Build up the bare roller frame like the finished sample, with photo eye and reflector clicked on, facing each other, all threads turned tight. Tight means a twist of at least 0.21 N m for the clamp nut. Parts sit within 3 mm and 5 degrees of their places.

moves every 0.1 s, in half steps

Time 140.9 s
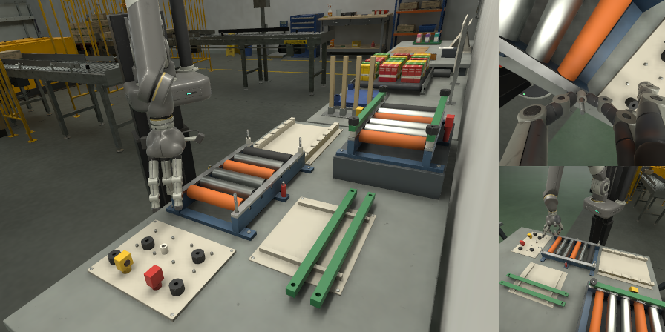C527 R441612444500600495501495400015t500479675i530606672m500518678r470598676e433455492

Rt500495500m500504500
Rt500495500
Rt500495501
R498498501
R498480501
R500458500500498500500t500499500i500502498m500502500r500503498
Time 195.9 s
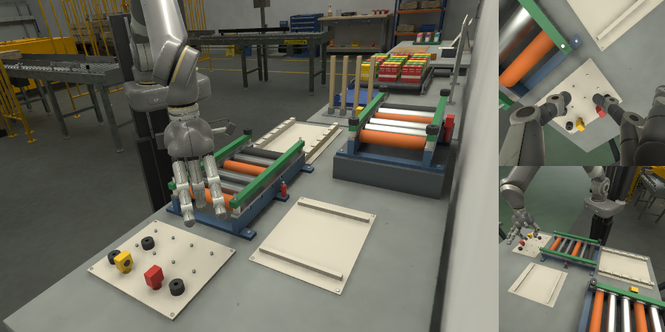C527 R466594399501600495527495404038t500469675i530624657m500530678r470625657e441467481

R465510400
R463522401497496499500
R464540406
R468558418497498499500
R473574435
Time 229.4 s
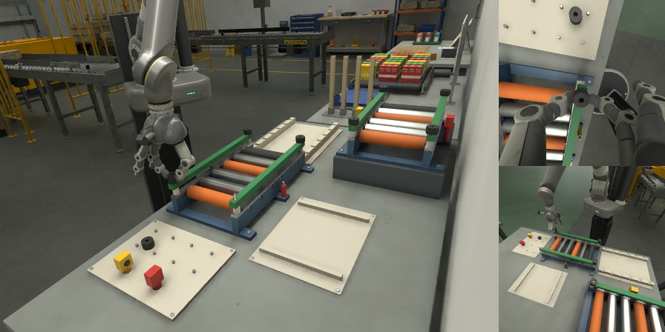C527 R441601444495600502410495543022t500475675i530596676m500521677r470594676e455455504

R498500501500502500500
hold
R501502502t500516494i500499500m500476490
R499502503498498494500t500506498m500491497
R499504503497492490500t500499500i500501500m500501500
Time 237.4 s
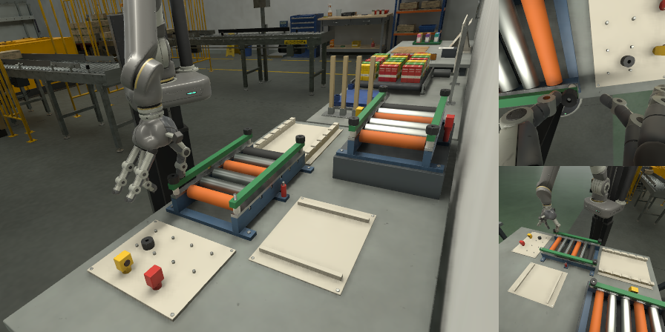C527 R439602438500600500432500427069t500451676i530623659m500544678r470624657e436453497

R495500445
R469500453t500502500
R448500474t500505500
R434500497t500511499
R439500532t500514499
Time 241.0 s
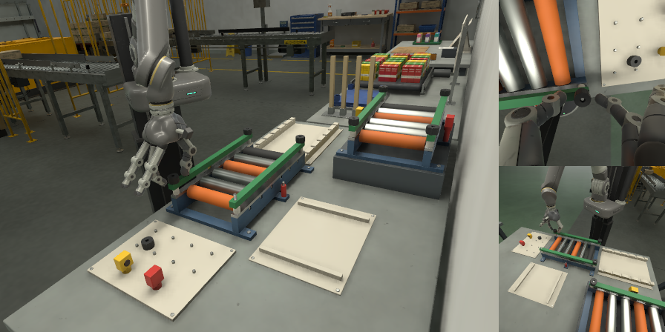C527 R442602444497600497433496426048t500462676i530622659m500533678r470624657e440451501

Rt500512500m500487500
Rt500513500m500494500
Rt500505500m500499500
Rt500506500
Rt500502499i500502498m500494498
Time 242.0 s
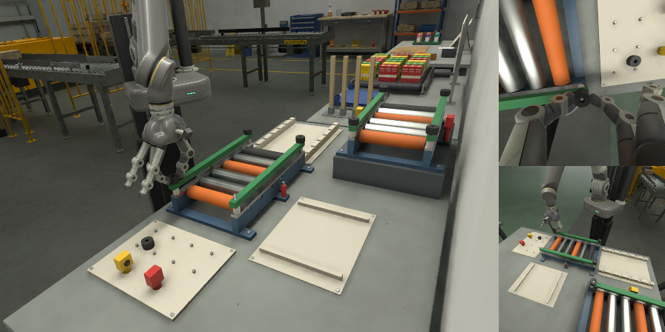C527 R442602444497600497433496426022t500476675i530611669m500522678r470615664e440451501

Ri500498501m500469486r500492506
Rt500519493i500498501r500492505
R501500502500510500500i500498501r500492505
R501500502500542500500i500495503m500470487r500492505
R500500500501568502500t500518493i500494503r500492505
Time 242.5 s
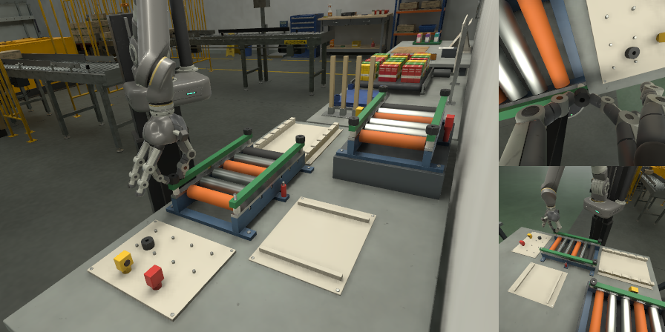C527 R442603444496600498419496442021t500477675i530607671m500522678r470604672e442451501

R502500499501578502500
R502500499498580501500i500495502m500471488r500497501
R502500499498578501500t500516494i500495503m500472488r500499500
R501500502500566500500i500494503r500499500
R501500502500536500500i500495502m500473489r500497501
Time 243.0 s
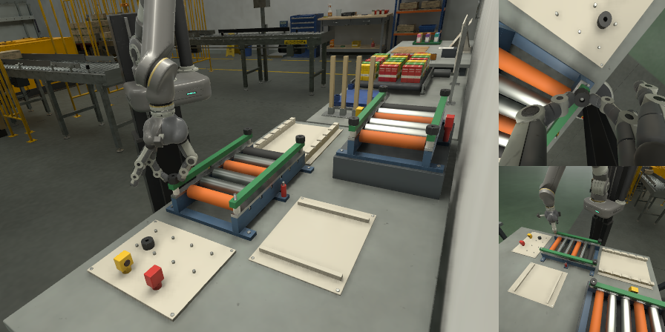C527 R442603444495600501400495504021t500477675i530598675m500522678r470599675e450454503

R501500502500512500500
Ri500498501r500496501
hold
Rt500509497m500483494r500499500
Rt500502499i500500499m500497499r500502500
Rt500499500i500500499m500501500
Rt500497500m500502500
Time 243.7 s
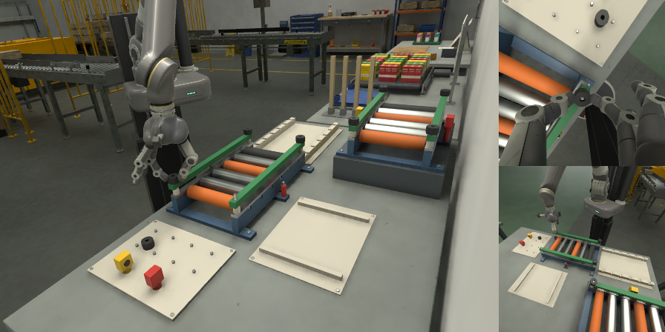C527 R442602444495600501400495506025t500476675i530595676m500524678r470597676e451454503

R500500500t500496500i500501500m500503500
Rt500494500i500506498m500505500r500505497
Ri500514493m500505499r500515491
Ri500517490m500503500r500517490
Rt500498501i500516490r500518488
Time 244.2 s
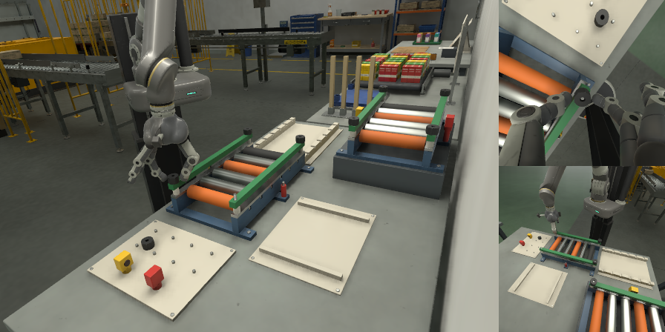C527 R442602444495600501400495507036t500470675i530609669m500529678r470611668e451454503

Ri500515489r500515489
R500492500i500512491
R499474498t500499500i500509493r500507494
R496468489500498500500
R488486462500492500500
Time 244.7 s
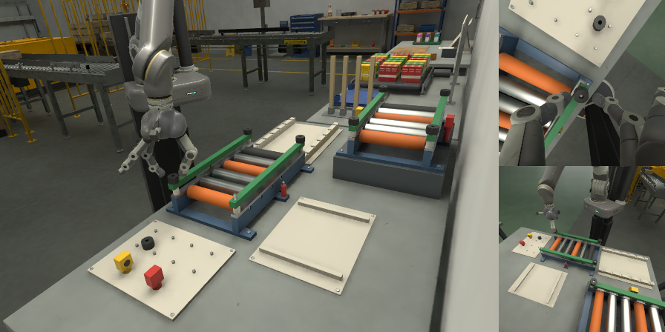C527 R441598442495600500400495505037t500468676i530625657m500529678r470624658e450452505

R480512437500480500500
R474534416502462499500
R471544408500450500500
R471548408499446498500
R473550412497446499500
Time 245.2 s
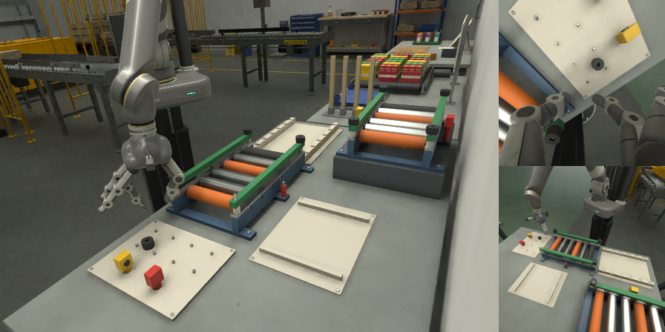C527 R434608419495600500406495465038t500468676i530625657m500529678r470624657e446463487

R472554419497450499500
R479552431498462501500
R486546454498480501500
R495534476497492499500
hold
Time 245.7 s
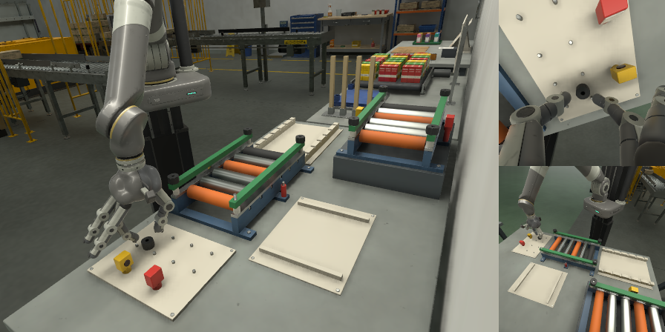C527 R430620406496600499418496444038t500468676i530625657m500529678r470624657e440476472

R499502498
hold
hold
R496516501498504501500
R494530502498506501500
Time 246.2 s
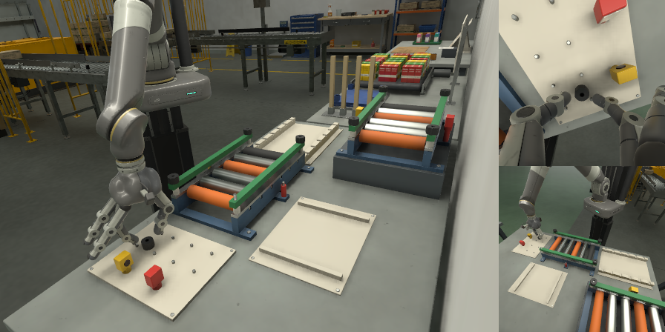C527 R429622406495600497417495445038t500468676i530625657m500529678r470624657e440477472

R496532501
R499524498
R500514500
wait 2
Rt500504500m500496500
Rt500510500m500495500
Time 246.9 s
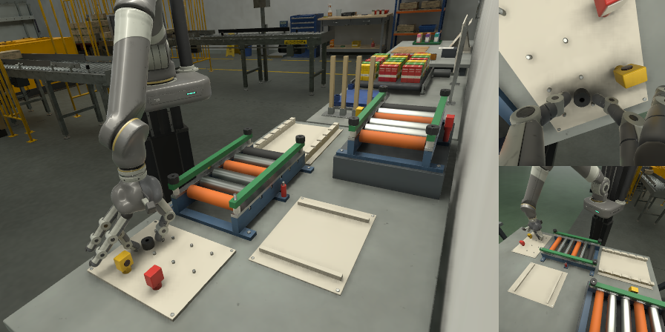C527 R429627406496600497416495446037t500469676i530625657m500529678r470624657e440480469

Rt500506500m500495500
Rt500505500m500495500
Rt500504500m500495500
Rt500503499m500495498
Rt500512496i500497503m500482493r500495505
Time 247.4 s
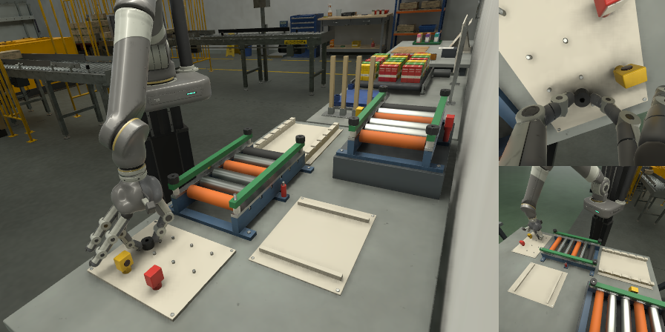C527 R429627406496600497416495446024t500476676i530625657m500523678r470624657e440480469

Rt500519492i500493506m500471487r500493506
R500498500t500519492i500491507r500493506
R500482500t500519492i500492506m500472488r500491507
R503462501t500519493i500492506r500493505
R516446503500498500500i500492505r500496503
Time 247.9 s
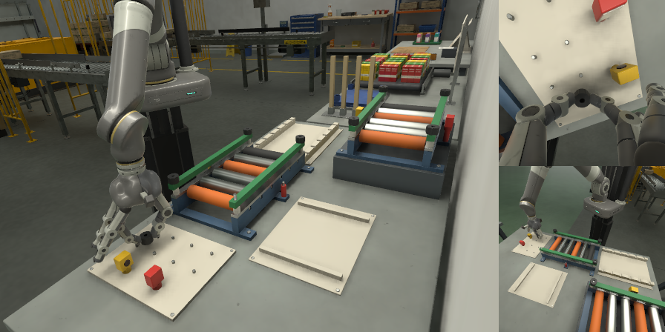C527 R429621406496600497416495446021t500477675i530613666m500522677r470609670e440478471

R534438508500494500500i500492505m500471488r500498501
R556438512500484500500i500492505
R574442517503474501500i500492505m500472488
R583448518503470501500t500518493i500492505r500497502
R587454517502468499500i500493504r500495503
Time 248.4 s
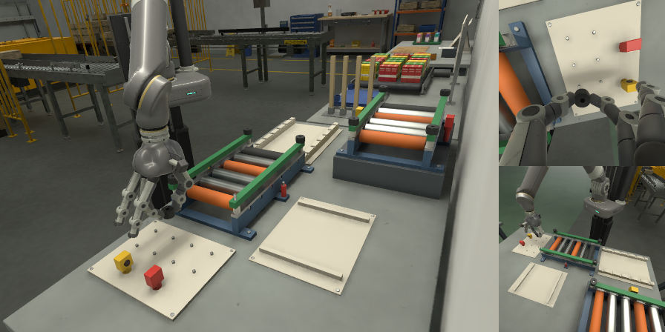C527 R448605410496600496429495430021t500477675i530601674m500522677r470607671e446468482

R589458518502466499500
R589460518500464500500
R592460519500464500500
R590460520500468500500i500499500m500473488r500498501
R587462517500474500500
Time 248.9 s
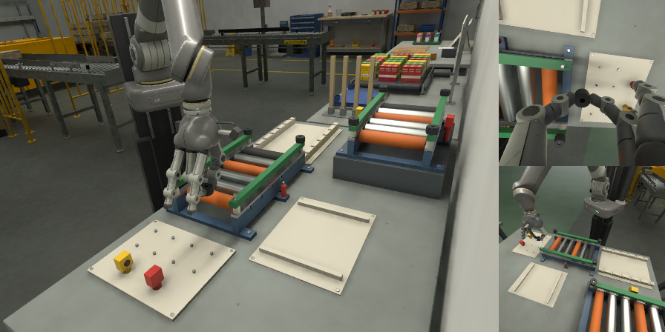C527 R470595414497600495453494412021t500477675i530598675m500522677r470603673e451463491

R580468515502480499500
R560476513i500497501r500498501
R540484508500498500500
R520490504
hold
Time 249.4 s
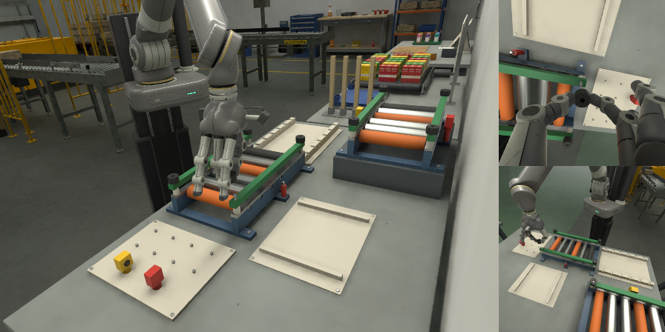C527 R485589417498600495461494408021t500477675i530595676m500522677r470600674e456462494

hold
hold
hold
R502516499
R506532498
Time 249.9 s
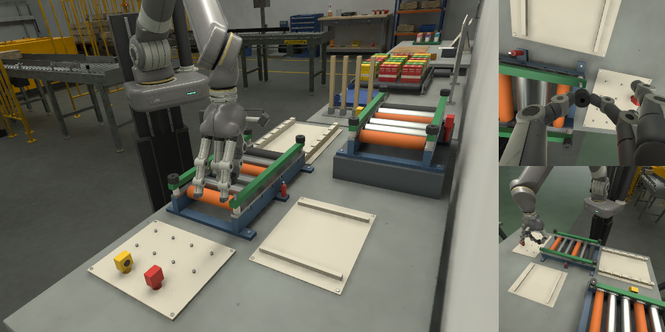C527 R485590417498600495461495408021t500477675i530595676m500522677r470600674e456463494

R506540498499498498500
R506536498
R503530501
R503524501
R500520500
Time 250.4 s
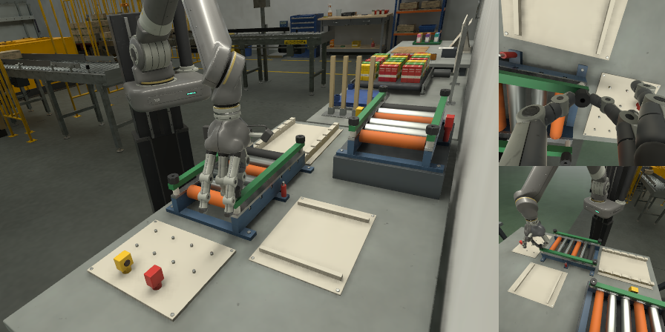C527 R486600417499600495462495408021t500477675i530595676m500522677r470600674e458467490

R498516501500508500500
R500510500500546500500
R498504501500588500500
R498504501500606500500
R500504500500610500500
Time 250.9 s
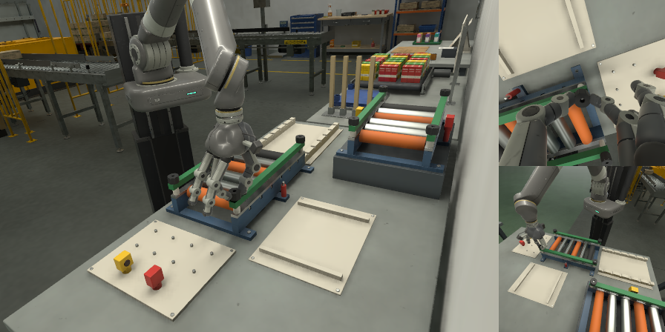C527 R486601416496600497414495450021t500477675i530595676m500522677r470600674e465471492

R498504501500612500500
R498504501501602502500e535524510
R498504501501564502500
hold
R499502503500504500500
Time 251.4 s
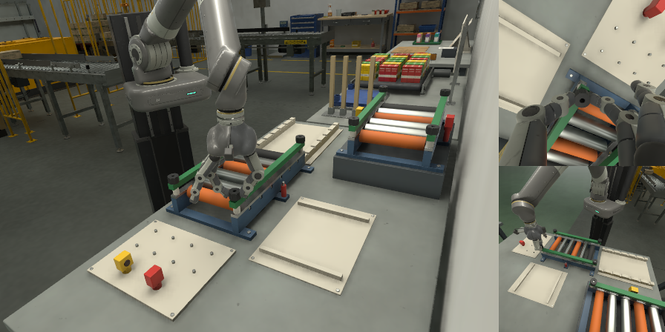C527 R486601416495600499400495508021t500477675i530595676m500522677r470600674e472475495

hold
Rt500514495m500478492r500499500
R496504501500500494500t500505499m500492498
R494504502501492489500t500499500m500501500r500501500
R494504502502454493500t500498500m500502500r500501500
R496504501501412497500t500497499m500503500
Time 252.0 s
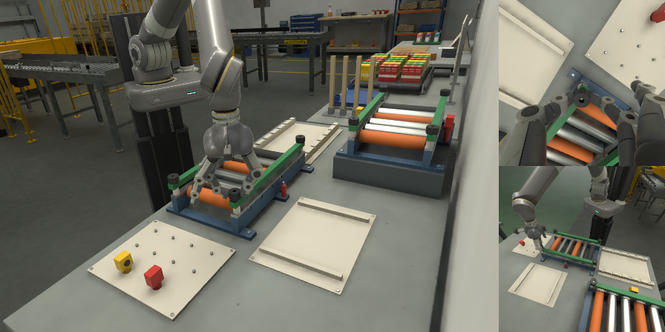C527 R486602416500600499400500493025t500475676i530595676m500523677r470601674e468473493

R498502501502394499500t500497499m500504500
R498498501502390499500t500487500i500515492m500513500r500511493
R498498501500390500500t500478500i500517491m500518501r500513491
R499500496500400500500t500482500i500520488r500514491
R493502479500438500500t500489500i500516489r500514490
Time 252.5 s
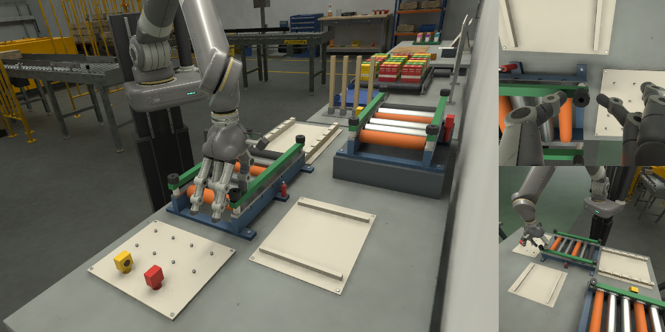C527 R486602416500600500446500416053t500461676i530608670m500537678r470610668e458470487

R487504460t500497500i500513490m500504500r500512491
R503502455i500509493r500508493
R520500458i500505495
R511500448t500504500r500502498
R489500445t500505500i500501499r500504496
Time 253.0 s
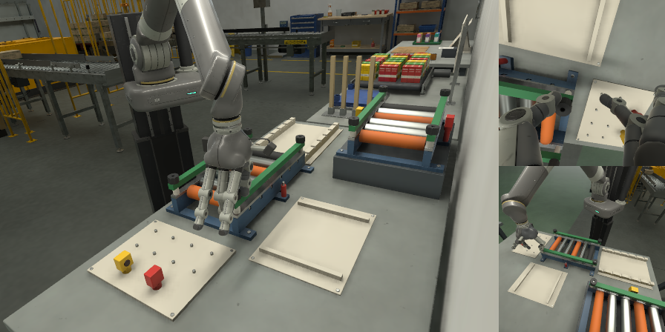C527 R487602405500600500462500408069t500450676i530623658m500543678r470621660e457477480

R460500458t500506500
R440500481t500507500
R438500517
R457500545r500503497
R491498553t500498500
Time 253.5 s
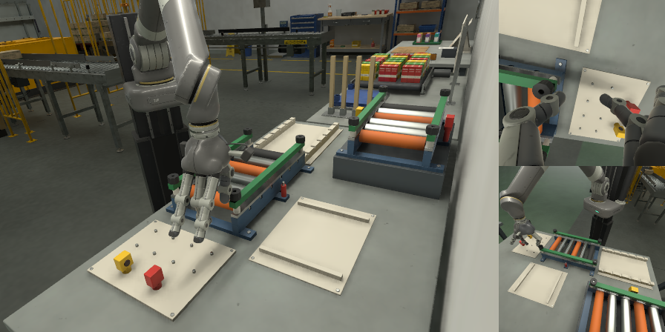C527 R475602403500600500461500408062t500458676i530625657m500544678r470621660e452474479

R520500550t500497500
R540500534t500495501
R554500512t500494501r500503497
R560500485t500494501
R549500462
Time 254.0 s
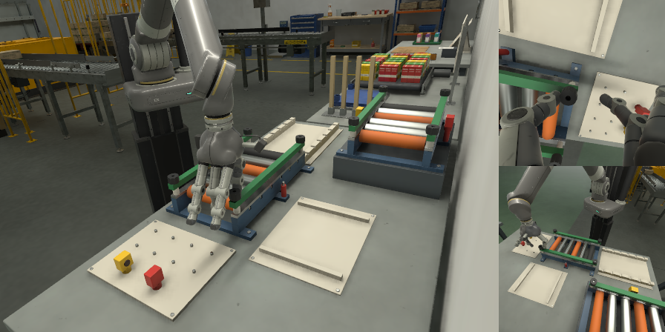C527 R485602410500600500462500407069t500451677i530624657m500544678r470620662e456473483

R515500447500502500500t500502499r500503497
R485498444
R460500458t500504499r500503497
R439500479t500507499r500506494
R435500514
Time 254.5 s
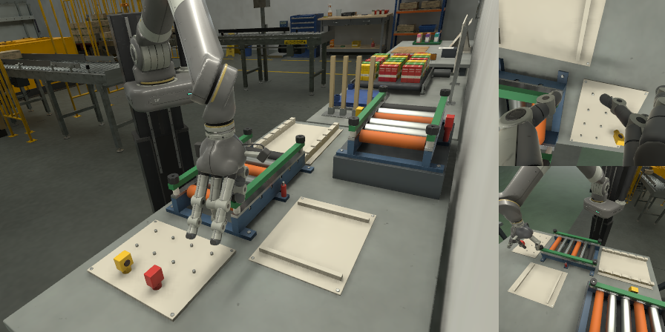C527 R484602399501600500461500408069t500451676i530624657m500544678r470618663e455478478

R443500545t500502500
R488500556
R522500550t500498501
R541500531
R552500511t500496501
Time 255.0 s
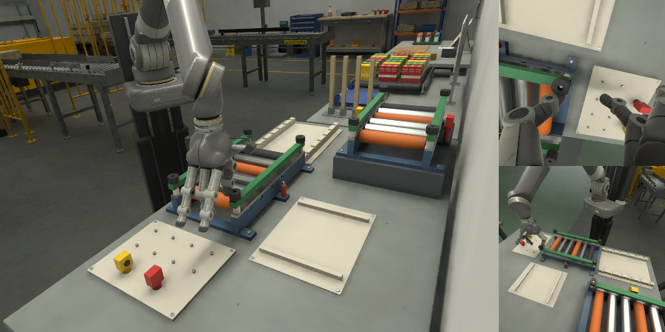C527 R478603411500600500462500408063t500457676i530624657m500544678r470619662e453471483

R558498484t500496501
R549500462
R515500447t500502500
R485500444t500503499
R460500458t500504499
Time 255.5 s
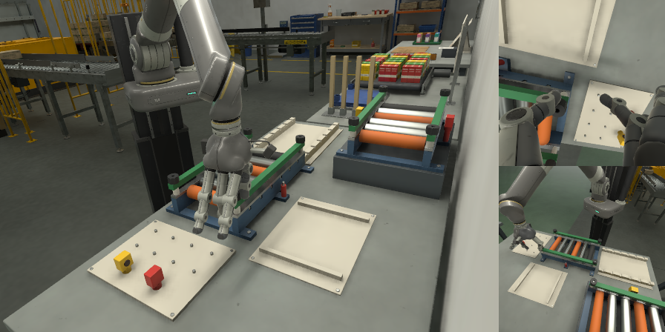C527 R487602404500600500462500408071t500449677i530624657m500544678r470619662e457478479

R438500477t500507499
R435500512t500506499
R440500544
R488498556
R524500549t500498501
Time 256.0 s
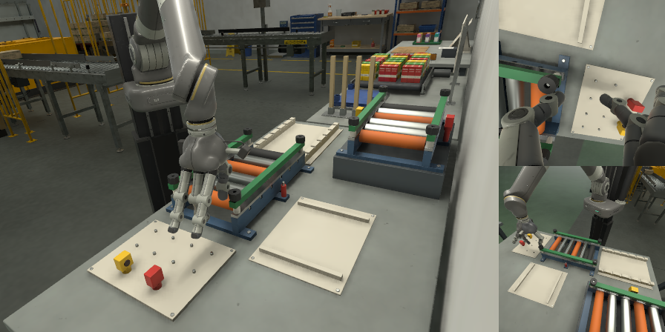C527 R474602405501600500461500408063t500457675i530624657m500544678r470619662e452472481

R541500531t500498501
R550500514t500495501
R544498501
Rt500499500
hold
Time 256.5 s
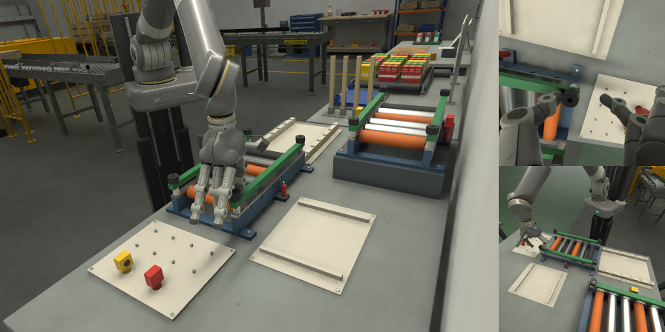C527 R484602411500600500462500408067t500453676i530624657m500544678r470619662e456472484

R495500497t500501500
R501500496
R513500481t500503500
R522500464
R512500450t500505499
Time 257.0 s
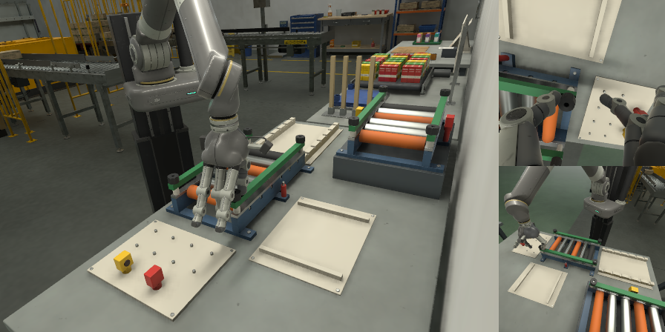C527 R486602408500600500461500408070t500450676i530624657m500544678r470619662e457475482

R491500444
R462500458t500507499
R440500481t500507499
R438500515
R459500544
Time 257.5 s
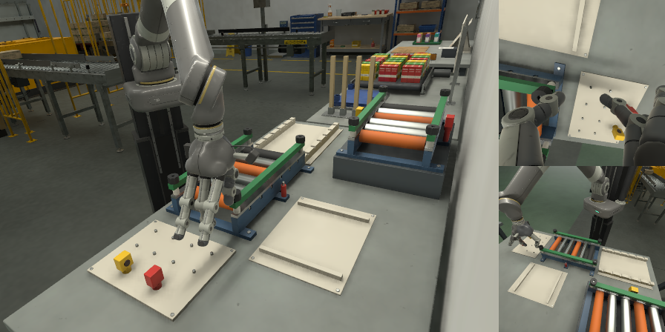C527 R477603401500600500461500408062t500458675i530624657m500544678r470619662e453476478

R493498552t500497501
R519500548
R540500534t500495501
R554500512t500494501
R560500483t500494501
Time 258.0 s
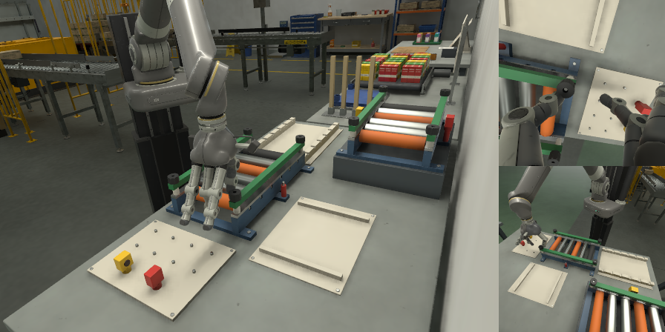C527 R481602411500600500462500408067t500453676i530624657m500544678r470619662e455472484

R547500462
R513500448t500501500
R487498443t500503499
R462500458t500504499
R441500479t500507499
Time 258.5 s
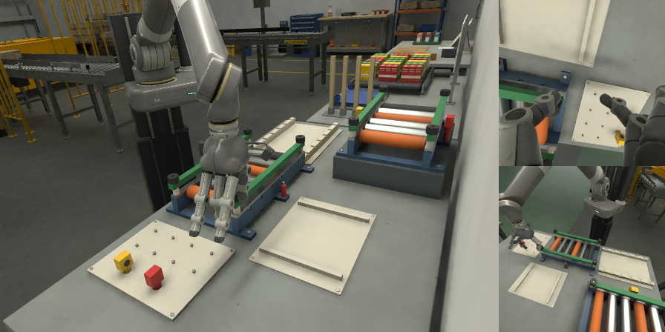C527 R486602401500600500461500408071t500449676i530624657m500544678r470619662e456479478

R435500512t500507499
R436500543
R484500557
R522500552t500498501
R541502531t500498501
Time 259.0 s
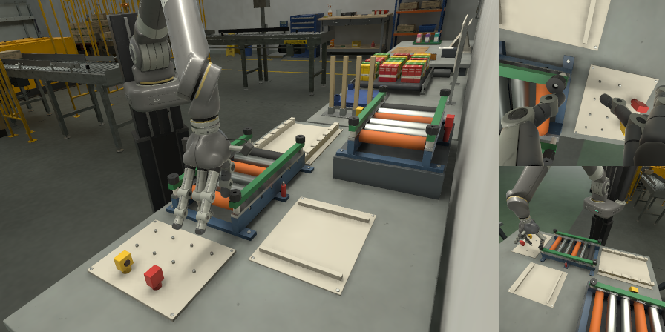C527 R477602409500600500461500408062t500458675i530624657m500544678r470619662e453471483

R551500509t500496501
R558498484t500496501
R549500462
R514500445t500502500
R485500444t500503500
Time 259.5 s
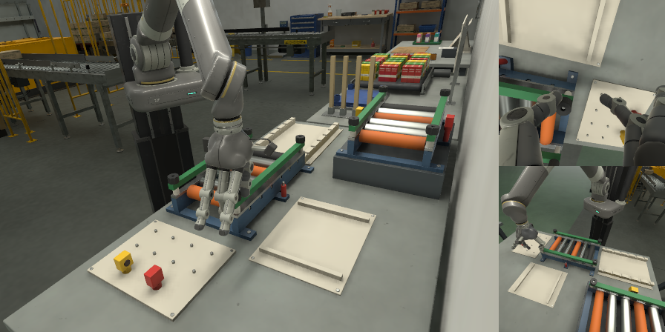C527 R487602405500600500462500408069t500450677i530624657m500544678r470619662e458477481

R460500458t500504499
R439500479t500506499
R437500513
R449498545
R490498555
